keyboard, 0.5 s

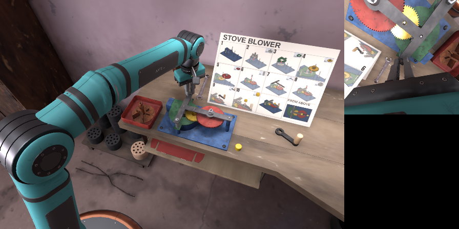R 23 682 672, 0 100 0, -90 0 -43, 12. Camera 1583, -6 77 63, 100 7 0

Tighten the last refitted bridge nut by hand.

> e58 x12
